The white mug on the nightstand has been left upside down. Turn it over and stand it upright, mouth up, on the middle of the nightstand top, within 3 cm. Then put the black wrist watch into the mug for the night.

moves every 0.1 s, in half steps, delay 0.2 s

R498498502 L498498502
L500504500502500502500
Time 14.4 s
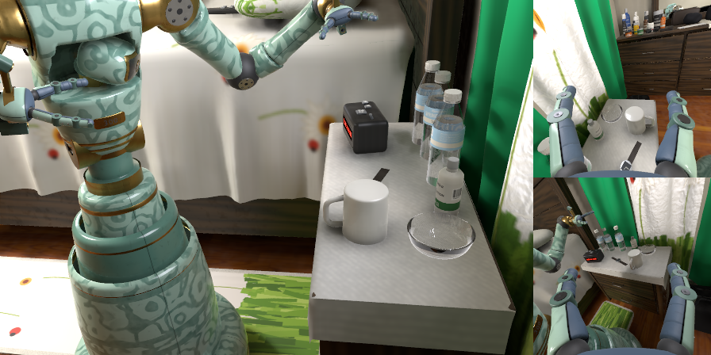C529 R435548390592515536531524408083t500451596i500549597e370591403 L532547469508509401403524495083t500550596i500451597e477579520

L500514498504498504500
R498500500 L498530494510494508500
L496546488516492514500
L494566482522488520500
L490582478528482526500
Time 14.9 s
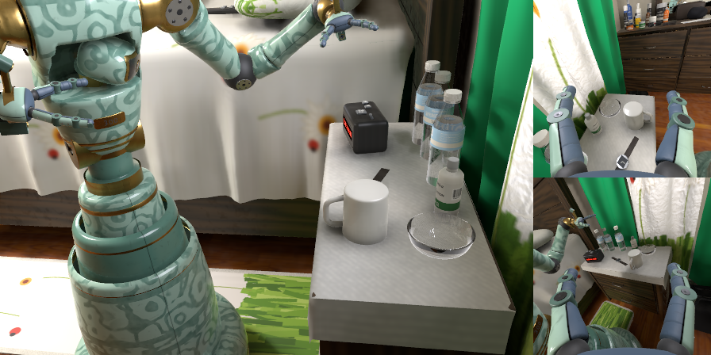C529 R435548390592515536531525408083t500451596i500549597e370591403 L532552468510515402402520493083t500550596i500451597e476579521

L488588474534478528500
L490588474534476530500
L494584478534472530500
L498578480534470528500
L502572484534468526500
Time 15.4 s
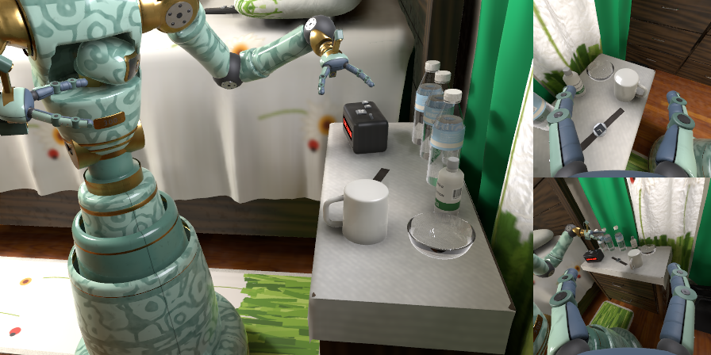C529 R435548390592515536531525408083t500451596i500549597e370591403 L530576461520546413403498477083t500550596i500451597e469580525

L508568488532466524500
L514564492532464524500
L520560498532464522500
L528554502530462518500
L532550504530460516500
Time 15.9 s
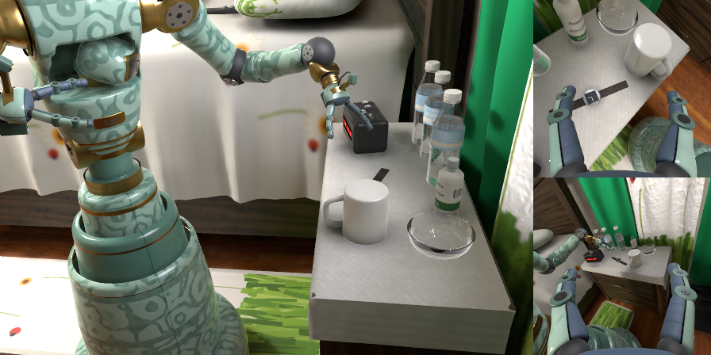C529 R435548390592515536531525408083t500450596i500549597e370591403 L532596458529575441417489445083t500550596i500451597e473578525

L536544508528462514500
L536538510524466512500
L532532508520474508500
L524526506514482504500
L518522504506490502500
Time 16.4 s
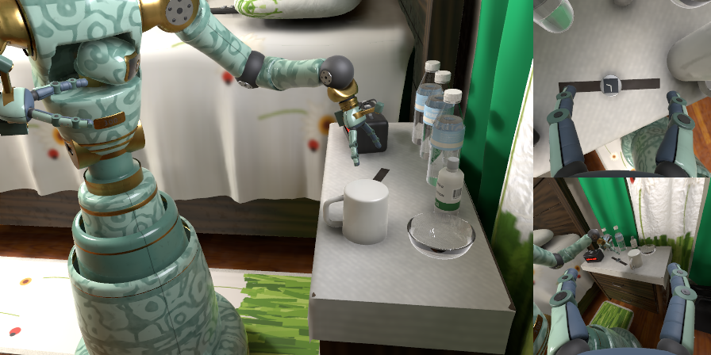C529 R435548390592515536531525408083t500450596i500549597e370591403 L542609460532591473442497419083t500550596i500451597e483578517

L512522502502496500500
L506516502
hold
hold
hold
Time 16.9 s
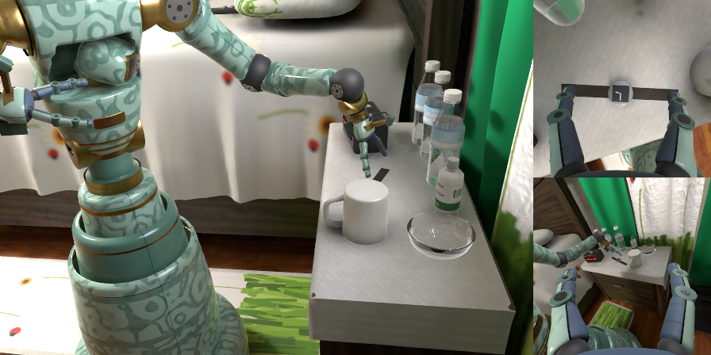C529 R435548390592515536531525408083t500450596i500549597e370591403 L546615461533592480447500415083t500550596i500451597e486578513

hold
hold
L498496500
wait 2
L500500502
L502512500
L506528496
L512546494
